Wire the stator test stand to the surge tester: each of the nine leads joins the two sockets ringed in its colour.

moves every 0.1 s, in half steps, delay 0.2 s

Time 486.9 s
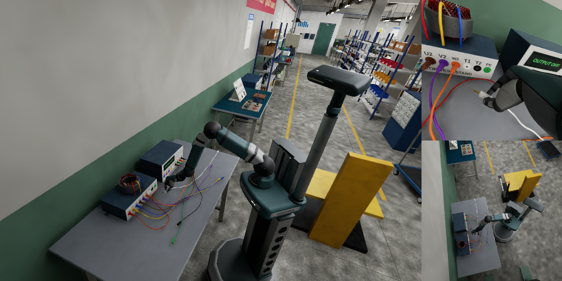C530 R442761518473592472431502573000t515536624i516559625m507544565e509632504

R498494499493508500500
R495486497486514500500
R494478491475526497500
R489472487465536494500
R487468483461542492500
R486470478461544492500
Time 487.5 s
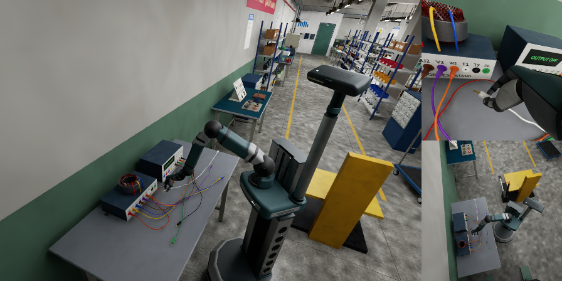C530 R442759517471589466439510579000t515536624i516559625m507545563e510630503

R484474474463546490500
R481482472464548489500
R477494471465548487500
R474508474468550487500i501493498
R473520483470550486500
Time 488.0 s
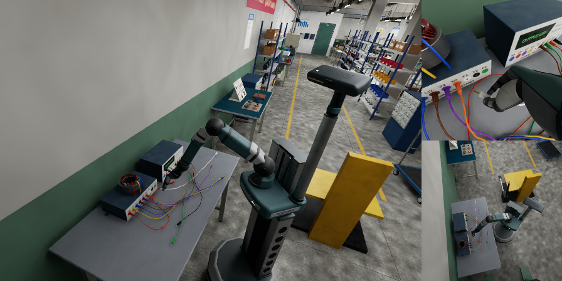C530 R437752511460578451475542587000t515536624i516559625m507545563e512625499

R471528492474550489500t501508498i501491498
R473534500478546489500t501510497i501490497
R474534506483540490500t502512496i502488496
R477528508490526493500t502510497i502490496
R483520507495514497500t502511496i502488495
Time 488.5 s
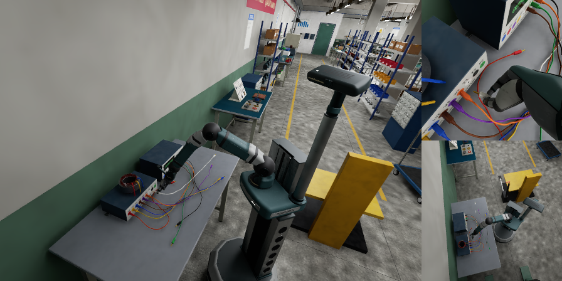C530 R430757507447570453517563575000t515536624i516558625m507545563e507632497

Rt502510497i502490496
Rt501505498i500495498
hold
R500500500
Rt501506499
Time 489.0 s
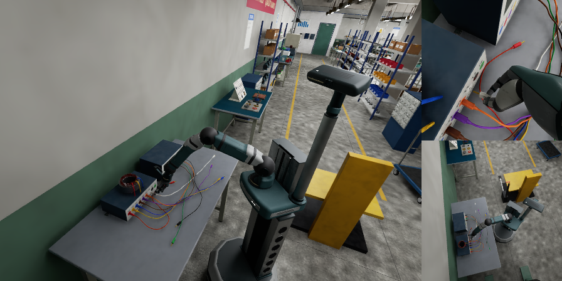C530 R426761509444570456529566569000t515536624i516558625m507545563e505638497

hold
hold
hold
hold
R496500502497508500500
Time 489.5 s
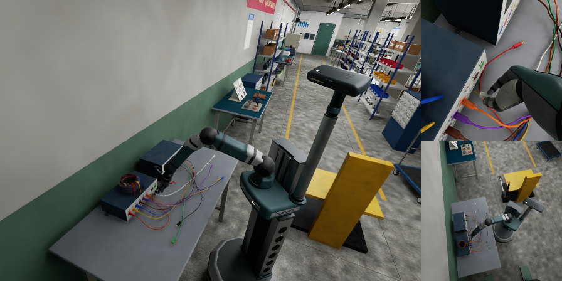C530 R426761509444570456529566569000t515536624i516559625m507545563e505638497

R492502501496514499500
R489502502
R488500503499504502500
R489500505
R488500506
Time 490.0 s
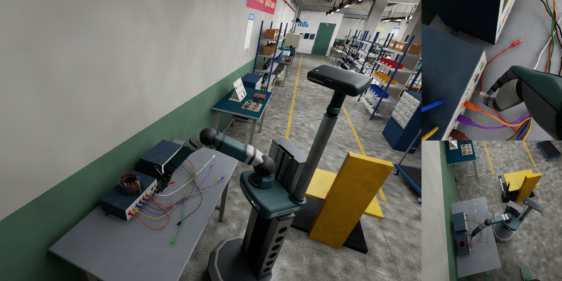C530 R425761509441569458533568566000t515536624i516559625m507545563e504639497

R489500505
R489500505
R492500504500500500500t503507498i501493498
Rt503508497i501491497
R497500500t503510497i502490497
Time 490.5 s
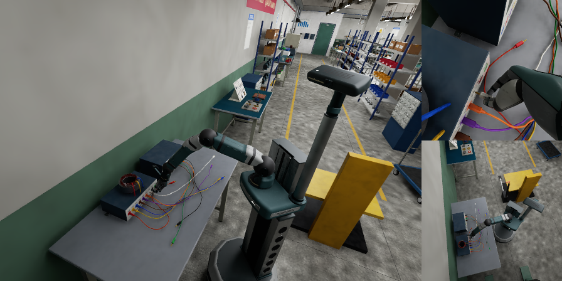C530 R422761510441569458533568566000t514537624i516559625m507545563e504640497

Rt503511496i502488496
Rt503513495i502486495
Rt503514495i502485495
Rt504517493i503482493
R493500503t505526488i505473487
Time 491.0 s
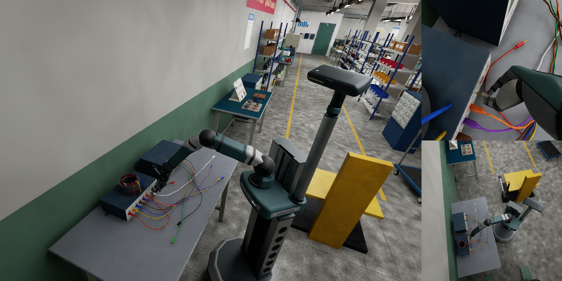C530 R422761510441569458533568566000t515537623i516559625m507545563e503641497

R489500505t505528487i506472486
R487500505i506471485
R484500506t506527487
R485500504
R488498503t505521491i504478490
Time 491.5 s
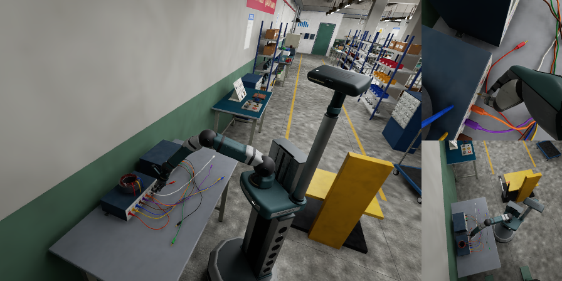C530 R421761511441569458533568566000t514538623i516558625m507545563e503642497

R490500503t502507498i501492498
R494500501t501499500i500501500
R497500500t501497500i499503500
R502500497t502497500
R513500495t501498500
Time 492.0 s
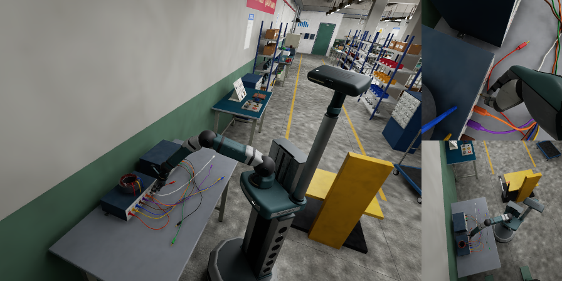C530 R420761511441569458533568566000t512537623i516560625m507545563e503643498

R524500490i500501500
R527500487
R523500485t501502501i500496500m499499511
R513498489i500496500
R507498493i500496500
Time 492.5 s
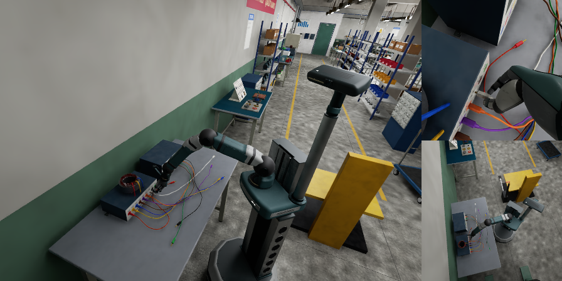C530 R423761509441569458533568566004t514535623i516562625m507545563e504640497

Rt500503500i500495500
Rt500504500
R498498499i500495500
R497498500t501504500i501494500
R494498501t500504500i501494499
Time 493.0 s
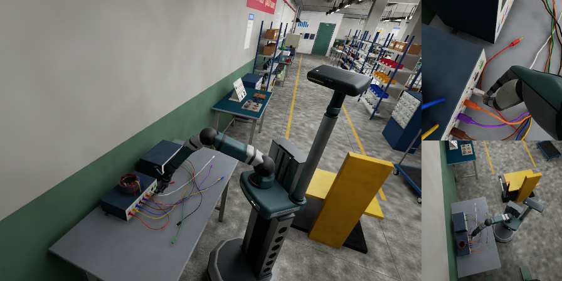C530 R425761508441569458533568566000t515538624i516556626m506544574e504638496

R490498503t500504500i501493498
R484498506t500505500i500497499
R477498508t502506500
R471496509
R469494510t503511495i503485495m500500499
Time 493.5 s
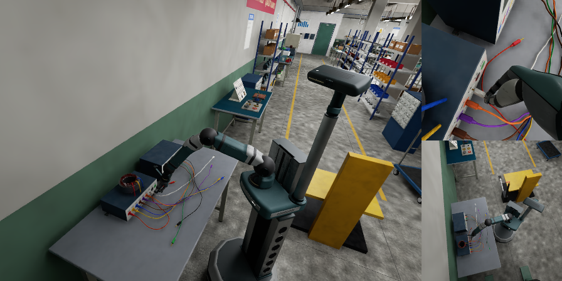C530 R424761508441569458533568566000t513541625i516554626m506544574e504639496

R469496510t505524490i506471488m501500497
R476504510t506532483i508462480
Rt506531484m500500497
Rm500500497
Rm500500497
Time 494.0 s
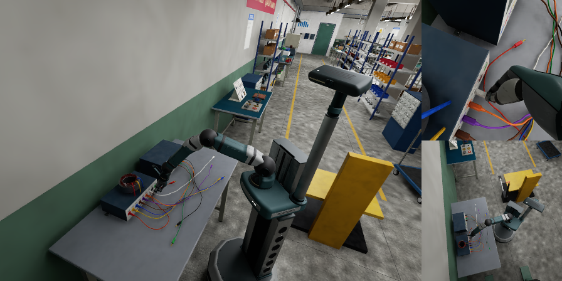C530 R423761509442570458534567565000t512547624i516554626m507544572e503641497

Rm500500497
Rt507530485i507465481
R483498503t506520491i505475488m500499500
R490498500t504499498i501494496m500500502
R494498498t504485500i499509499m500501504
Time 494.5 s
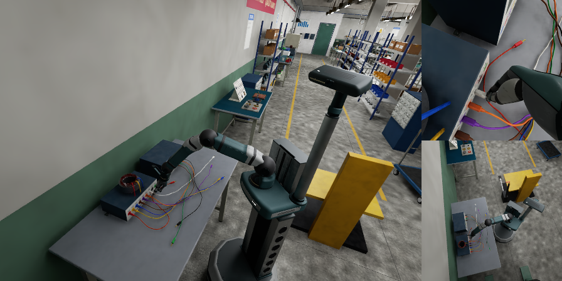C530 R423761509442570458534567565000t511547624i516553626m506544568e503641497

R497498498t503482500i499510499m500500506
R502494501t502482501i499511500m500500502
R511488505t501491501i499509500m500500502
R524478507t500499501m500500501
R537470507503496502500i500500501
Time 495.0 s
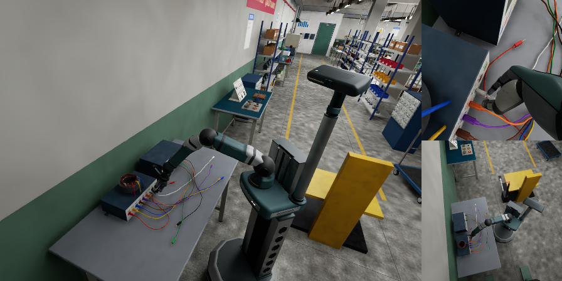C530 R423760509441569458533568566010t515529624i515564625m506544573e504639497

R548462498507484507500i500498501
R554460482513470512500i500497500
R560466461520456514500
R560478444523448516500t500497500i500502500
R555492434524446517500
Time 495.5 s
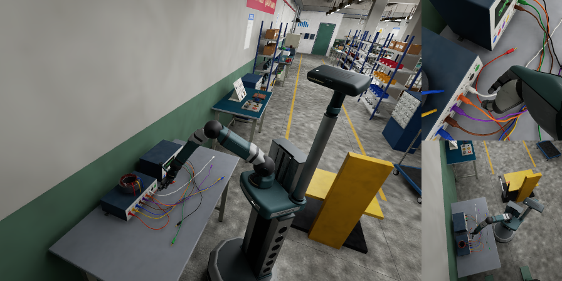C530 R434751508443568455519565574010t515529625i515564625m506544574e509627497

R550500430526446516500
R547504428526446516500
R548504426527448517500
R548506426529448518500
R547510428529448518500
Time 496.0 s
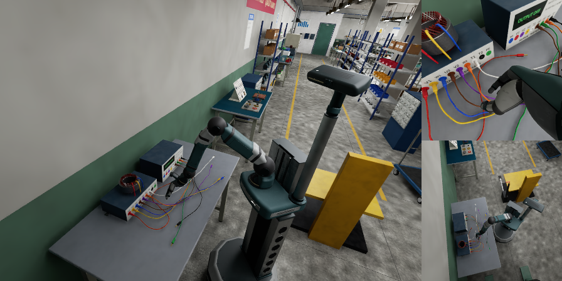C530 R448750491456572447471545585014t515526625i515566626m506544574e513619490

R546518429530448517500
R544528431532450518500
R544540438529454518500
R540546447526460516500
R530540462519472511500
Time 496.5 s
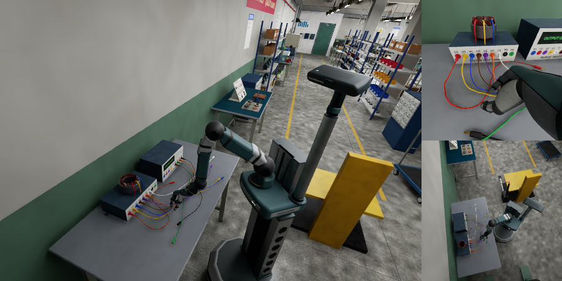C530 R461755474468581450430515570014t515526625i515567626m506544574e511621482

R517530476510484507500
R509516487
hold
R498500499500500500500
hold
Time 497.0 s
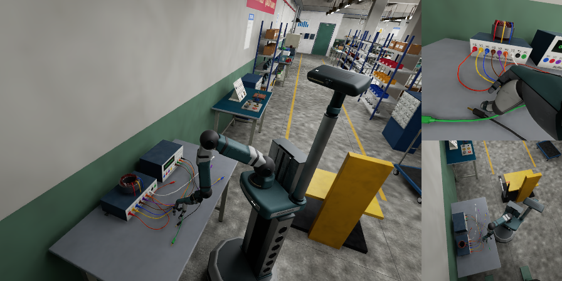C530 R467763468470584455418502558014t515526625i515567626m506544574e505632477

R500500500
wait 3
R499504487499498502500t500506499i500496499
R501508474496496502500t501516496i502486496m500499498
R501518461495494504500t500507498i500494498m500499500
R501524457495494504500t501515495i502487495m500500498
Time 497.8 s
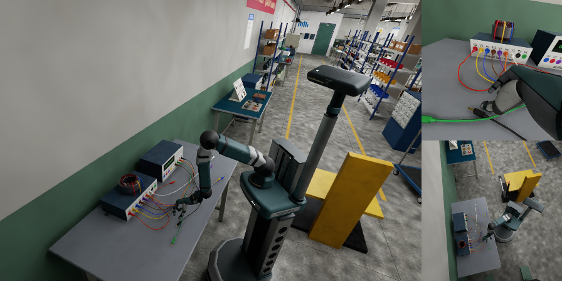C530 R467763467470584454418502557012t515527625i515566625m506544574e505632477

R503532468495496504500t500499501i500501501m500500501
R502532484495500504500t501509497i501492498m500500498
R507526500496504502500t499490503i498510503m500500502
R513518512496506502500i498508503
R522512521496508502500t498488503
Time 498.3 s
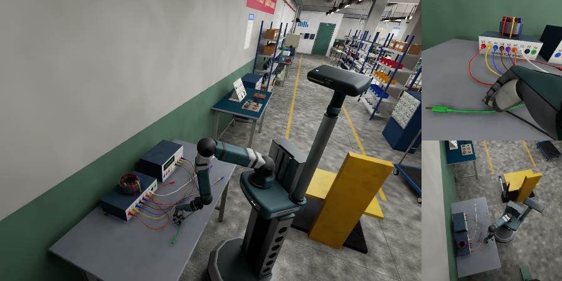C530 R467769459469581450416502555000t516540622i517554623m506543573e502640471

R527510524497508500500t494488503
R522506521500506500500t492490502
R514502515500504500500t495497501
R509502509t499501500i500501500
Rt500502500
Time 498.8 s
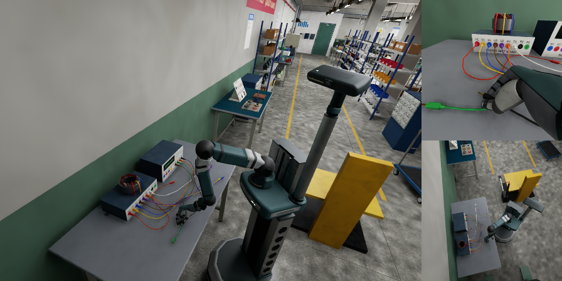C530 R471771463465579450419502559009t515529625i515562625m507544575e500644474

Rt499503499i500501500
hold
Ri500502500
hold
Rt499501500i499502500
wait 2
R499502502
hold
R499502504500502500500
R499504504t499506500i500497501
R499504502t499505500
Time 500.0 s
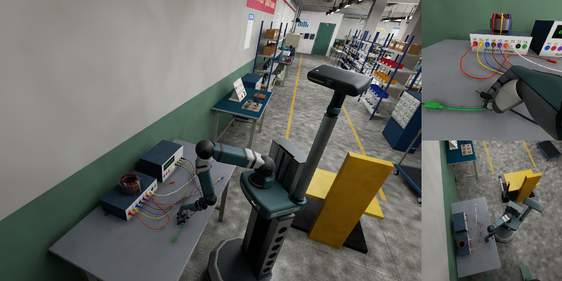C530 R472772464465579450420502560007t515531624i515563625m507544575e500645474

R498504499500500500500t499505500i500496500
Rt500505500i501494500
R497504498t500504499i501495499m500500499
Rt501510496i502489496m500500497
R497504498t501516494i502484493
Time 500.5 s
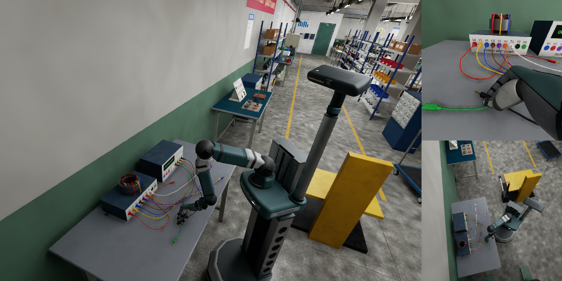C530 R472771464464579450420502560001t515535625i516560626m507544575e500645475

R497504498t501517493i503483493m500500497
R497502498t501517494m500500497
R495494497500498500500m500500497
R495484497m500500497
R502468501500500500500t501514495i501486494m500500497
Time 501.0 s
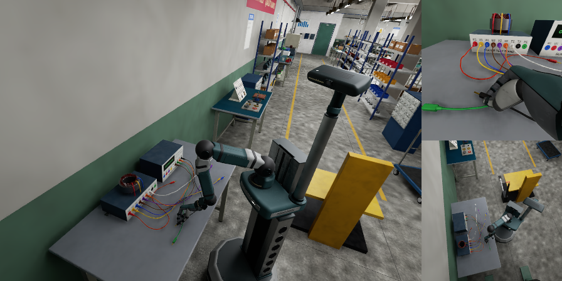C530 R472772464464579450420502560000t516537624i517558625m507544571e500645474

R508456506t501509497i500491497m500500497
R509458509500502500500t501507498i500492498m500500497
R507470507i501492498m500500497
R505484503m500500497
R502494501m500501498
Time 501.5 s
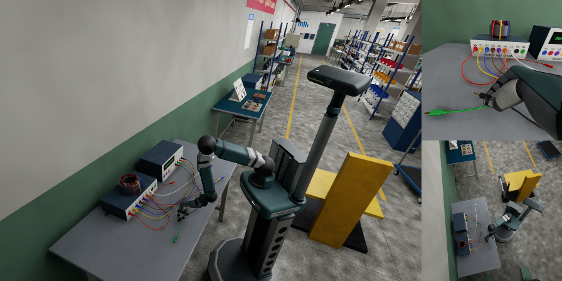C530 R472764464464579450420502560000t514537624i516558626m507544566e503637475

hold
hold
R494496501495506504500
R489488505487512508500
R481480506477520515500
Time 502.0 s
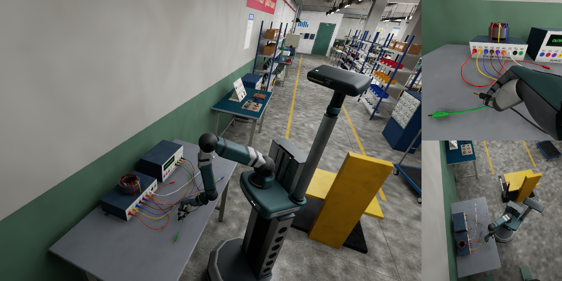C530 R473762465464579450421502561000t514536624i516558626m507545563e504635475

R474474509468526521500
R469472510460528525500t502508498i502491497
R466472510459526527500
R467472508457524526500t502510497i502489496
R469474510458520524500t502512496i502488496
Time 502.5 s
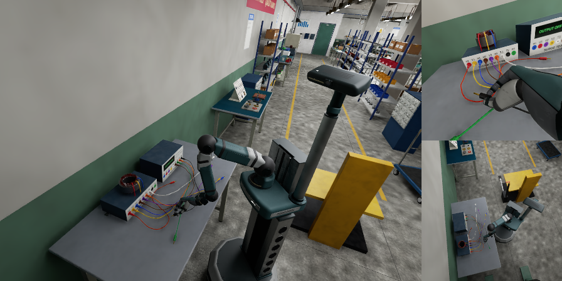C530 R466755466442556441433508574000t514536624i516558626m507545563e502638476

R475478507466516520500t501511497i501490497m500500499
R482486504477510515500t501509497i500492497
R490492503t501507498i500492497
R498498503496502502500t502507498
hold
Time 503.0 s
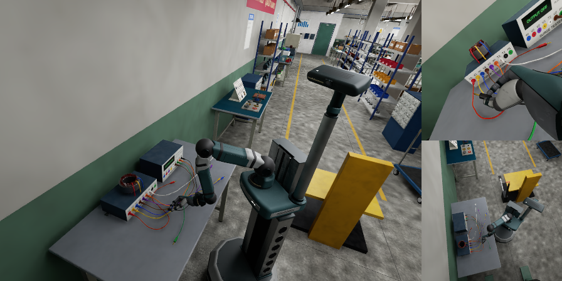C530 R459749468426527438441520579000t514537624i516558626m507545562e500644477

R500500500
hold
hold
R495504514496504495500
R488510531492510487500
R476514554484518478500
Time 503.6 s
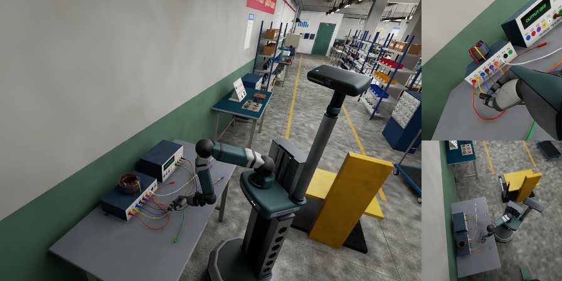C530 R459748468426527438442520579000t514536624i516558626m507545562e500644477

R468514573478526469500t501509497
R463510586474530467500t502510497i502490497
R461504593474534464500t502512496i502488496
R459498596474534464500t502514495i502486495
R459496596473536466500t502515495i502485494
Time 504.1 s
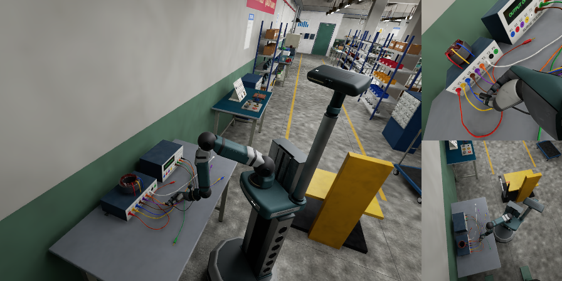C530 R452752482422533447462542582000t515536624i516558626m507545562e503637485

R458500593473536466500t502516494i503483493
R456506589474534467500
R454516578476530468500
R456526565481526472500i503484494
R459534547484520478500
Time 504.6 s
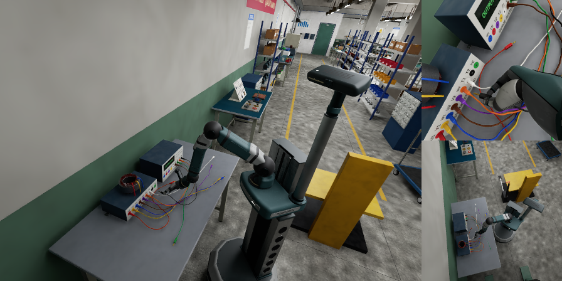C530 R440752505419545462503567574000t514537624i516558625m507545562e509627496

R466536530489514485500
R477528518494508491500
R486518512t503514496i502486495
R494510505t502508498i501491497
Rt502507498i500492497
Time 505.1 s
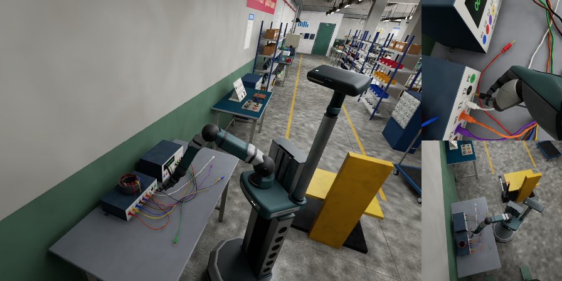C530 R430760515423555468526573563000t514537624i517558626m507545562e507635500

hold
hold
Ri501492498
hold
hold
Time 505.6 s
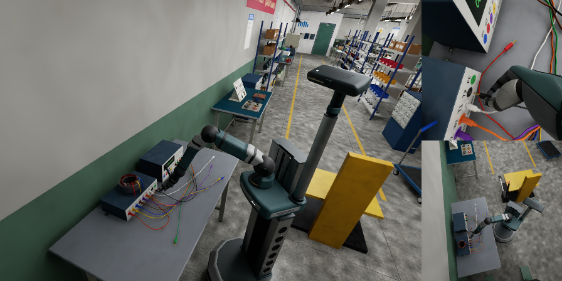C530 R430762516423555469526573563000t515536624i516558625m507545562e506636500

R496500502
R492500501499502502500
R489500502
R488500503
R488500506
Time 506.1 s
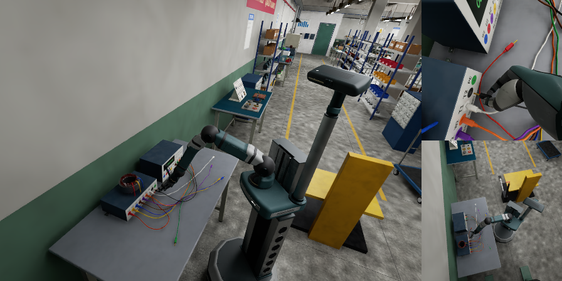C530 R429762516422555469527573563000t515536624i516558626m507545562e506636500

R488500506
R489500505
R490500503
R492500504t502508498i502491497
Rt503510497i502489496
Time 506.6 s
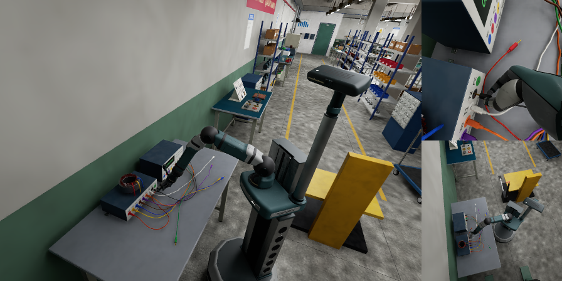C530 R426762517422554469527573562000t514537624i516558626m507545562e505638500

Rt503512496i502488495
R494498501t503514495i502486495
Rt504515495i503485495
Rt504516494i503483494
Rt504519492i503479491m500500501
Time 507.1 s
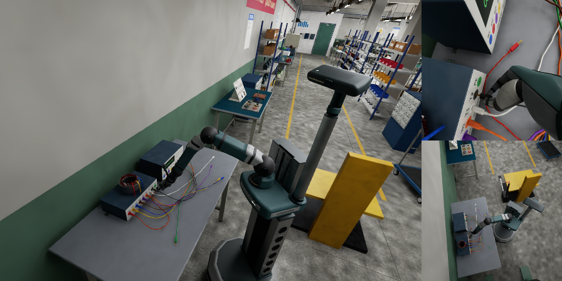C530 R425762518422555469527573562000t513537624i516558625m507545562e505638501

R490500503t506529487i505471485
R488500503t506530486i506470484
R487500505
R487500505
R484498506
